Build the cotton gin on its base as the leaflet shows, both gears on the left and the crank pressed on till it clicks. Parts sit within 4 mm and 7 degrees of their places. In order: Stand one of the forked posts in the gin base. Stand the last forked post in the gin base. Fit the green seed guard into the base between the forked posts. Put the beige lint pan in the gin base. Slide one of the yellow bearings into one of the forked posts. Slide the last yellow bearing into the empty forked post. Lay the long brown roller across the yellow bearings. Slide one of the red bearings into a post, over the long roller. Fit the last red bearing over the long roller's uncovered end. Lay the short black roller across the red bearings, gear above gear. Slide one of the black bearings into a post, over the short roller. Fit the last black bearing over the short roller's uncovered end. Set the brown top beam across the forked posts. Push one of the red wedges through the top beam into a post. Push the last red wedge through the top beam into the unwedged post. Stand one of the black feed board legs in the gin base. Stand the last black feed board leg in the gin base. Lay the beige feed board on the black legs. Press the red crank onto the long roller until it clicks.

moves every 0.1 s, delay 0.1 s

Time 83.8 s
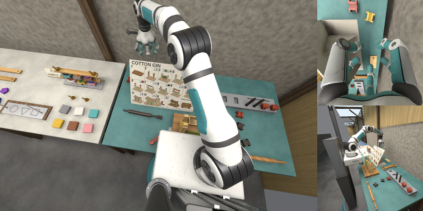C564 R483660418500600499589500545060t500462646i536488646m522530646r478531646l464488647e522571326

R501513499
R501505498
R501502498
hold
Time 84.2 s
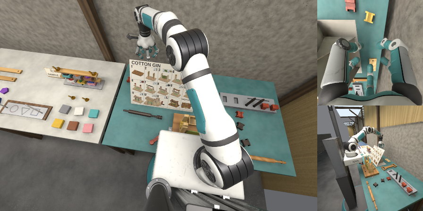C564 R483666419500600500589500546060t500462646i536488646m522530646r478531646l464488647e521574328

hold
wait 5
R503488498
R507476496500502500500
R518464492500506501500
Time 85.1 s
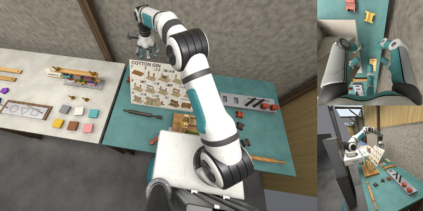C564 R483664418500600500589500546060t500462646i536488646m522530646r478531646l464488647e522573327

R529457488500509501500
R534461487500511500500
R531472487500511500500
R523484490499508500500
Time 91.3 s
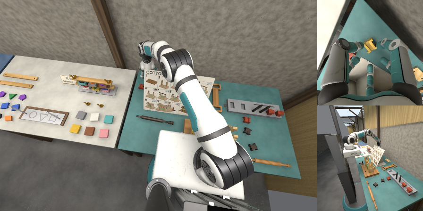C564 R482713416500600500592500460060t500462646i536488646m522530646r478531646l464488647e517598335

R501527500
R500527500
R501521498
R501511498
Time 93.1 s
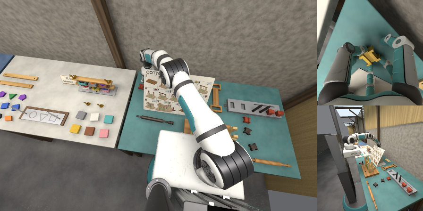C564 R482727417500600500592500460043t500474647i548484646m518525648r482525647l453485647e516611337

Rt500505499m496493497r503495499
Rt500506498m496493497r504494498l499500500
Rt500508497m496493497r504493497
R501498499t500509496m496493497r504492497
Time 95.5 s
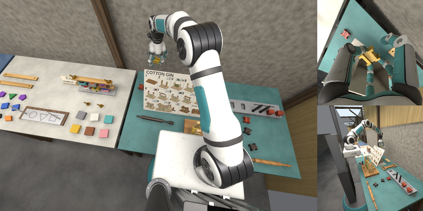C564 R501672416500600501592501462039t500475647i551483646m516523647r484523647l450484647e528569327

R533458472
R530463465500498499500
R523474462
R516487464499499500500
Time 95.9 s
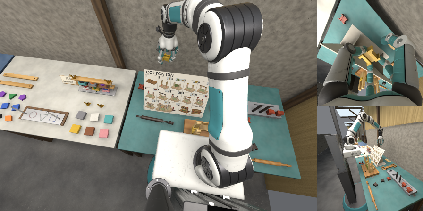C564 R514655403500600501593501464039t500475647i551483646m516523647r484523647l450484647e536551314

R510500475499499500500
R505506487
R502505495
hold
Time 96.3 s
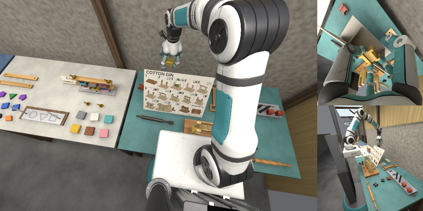C564 R518655394500600500594500465039t500475647i551483646m516523647r484523647l450484647e539544306

hold
R501499498
hold
B494504500
B484511501
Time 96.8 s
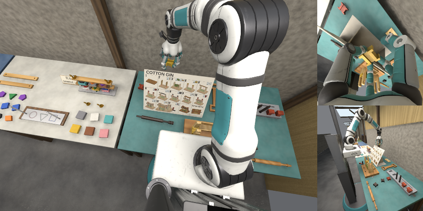C564 R518655394500600500594500465039t500475647i551483646m516523647r484523647l450484647e539544306

B473518501
B465523501
B460526501
B459526502
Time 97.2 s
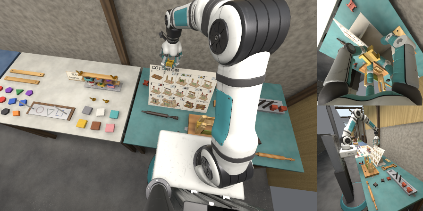C564 R517655393500600500594500465039t500475647i551483646m516523647r484523647l450484647e541543307

B462524502
B469520501
B478515500
B489507500
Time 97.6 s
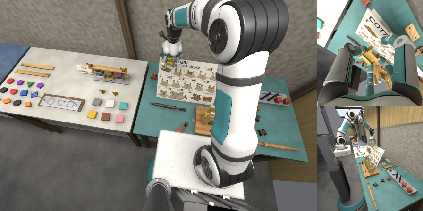C564 R518655394500600500594500465039t500475647i551483646m516523647r484523647l450484647e541544309

hold
hold
hold
hold
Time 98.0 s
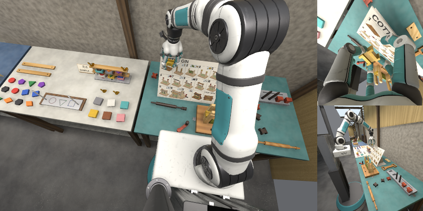C564 R518655394500600500594500465039t500475647i551483646m516523647r484523647l450484647e539544306

hold
hold
hold
hold
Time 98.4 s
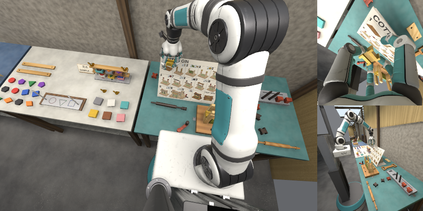C564 R518655394500600500594500465039t500475647i551483646m516523647r484523647l450484647e539544306

R510496493
R521493486500499500500
R536494476500498500500
R548497468500498500500
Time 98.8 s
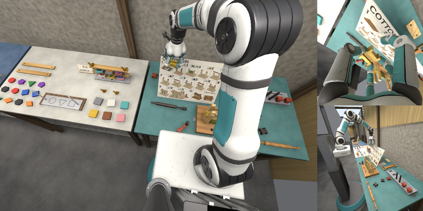C564 R524654390500600500594500466039t500475647i551483646m516523647r484523647l450484647e541542303

R553500465500498500500
R554502465500497500500
R554503465500497500500
R555504465500497500500
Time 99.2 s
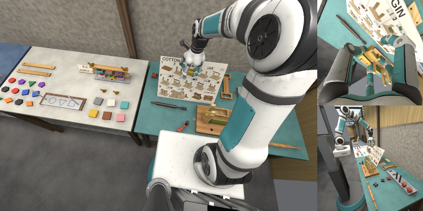C564 R547654375499600501595501470039t500475647i551483646m516523647r484523647l450484647e549535292

R555505465
R554505465500498499500
R554506465500497499500
R555507464499497499500
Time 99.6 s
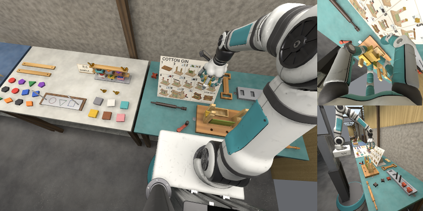C564 R571657360499600501596501473039t500475647i551483646m516523647r484523647l450484647e555531282

R555508465499497499500
R554509466
R554510466500498499500
R554511465500497500500
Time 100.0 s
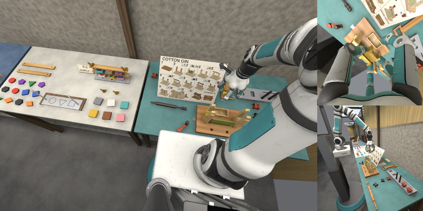C564 R594661345499600501597501477039t500475647i551483646m516523647r484523647l450484647e561530277

R554512466500497499500
R552515467500498499500
R546517471499498499500
R538518476499498499500
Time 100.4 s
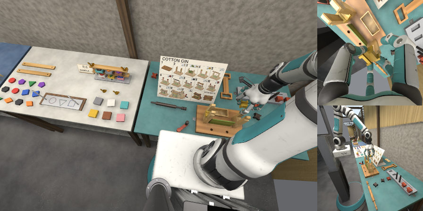C564 R617667330499600501598502481039t500475647i551483646m516523647r484523647l450484647e569531277

R524515485
R512511493
R505507498
R502503499
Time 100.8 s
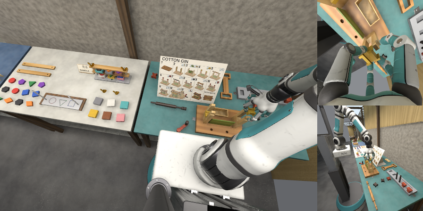C564 R626674324499600501598501482039t500475647i551483646m516523647r484523647l450484647e576534279

hold
hold
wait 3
R499500500
hold
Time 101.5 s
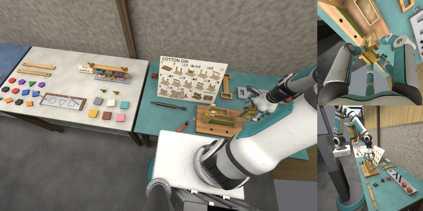C564 R627674324499600500598501482039t500475647i551483646m516523647r484523647l450484647e577534280

R499500500
hold
hold
R500503499501499501500
R500506498501498503500
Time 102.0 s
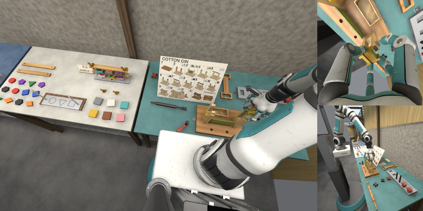C564 R626674325499600500598501482039t500475647i551483646m516523647r484523647l450484647e577534280

R500508499
R500509500
R499514499
R499520499
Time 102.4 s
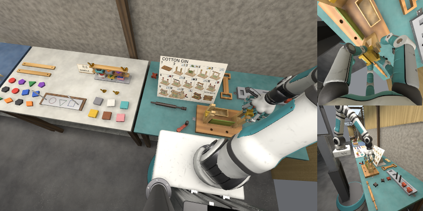C564 R626678325497600501599503484039t500475647i551483646m516523647r484523647l450484647e580536282

R499525499
R500526499
R500526499
R500525499
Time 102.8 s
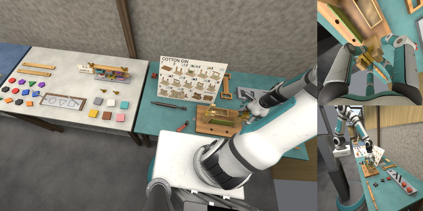C564 R626689325497600501599503484038t500475647i551483646m516523647r484523647l450484647e586541287

R499524499
R499521499
R500515499
R500509499
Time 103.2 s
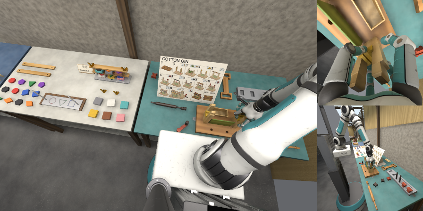C564 R626700324497600501599503484038t500475647i551483646m516523647r484523647l450484647e593547293

R499504499
hold
hold
hold
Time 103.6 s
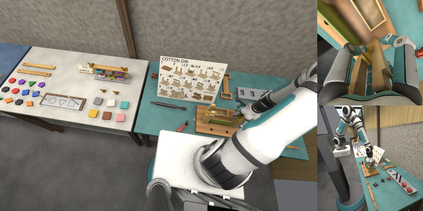C564 R626702324497600501599503484038t500475647i551483646m516523647r484523647l450484647e594548294

Rt500495498i502500500m502503499r498503499l497499499
hold
Rl498499500
Rt500492500m503504500r497504500
Rt500496501m503504500r497504500
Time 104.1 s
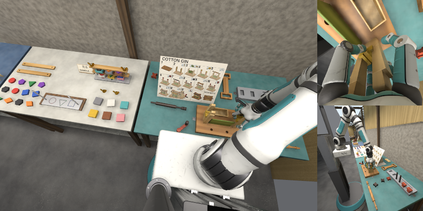C564 R626702324497600501599503484045t500470645i552483646m518526646r482525646l448483646e594548294

Rt500498501m504504500r497504500
Rt500501501m504504500r497504500
Rm504504500r496504500
Rt500501500m504505500r496504500
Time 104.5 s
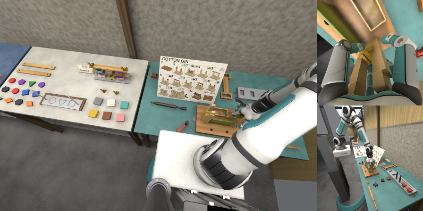C564 R626702324497600501599503484055t500466647i552483646m521530646r479530647l447483647e594548294

Rm504505500r496504500
Rr497504500
hold
R500497499
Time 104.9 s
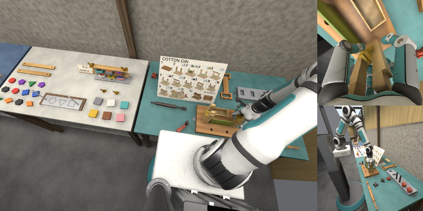C564 R626702324497600501599503484063t500467647i552483646m526535646r475534647l447483647e594548294

R500489499
R500477499
R499459499
R499445499
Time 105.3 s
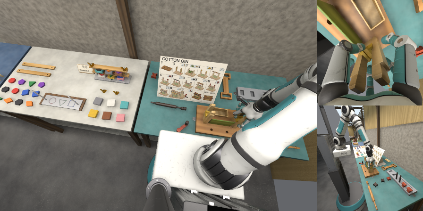C564 R626697324497600501599503484065t500467647i552483646m526536646r474536647l447483647e591545291

R501442498500499500500
R505447496500497500500
R517463490500488500500
R530480482500478500500
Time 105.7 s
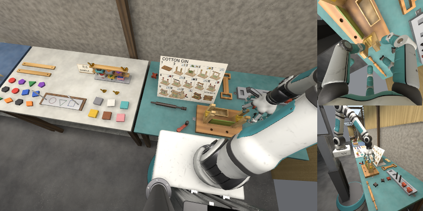C564 R627673324497600502599503486065t500467647i552483646m526536646r474536647l447483647e578534279

R543498474500470500500
R550511470500465499500
R551520469500464499500
R550525470501465499500
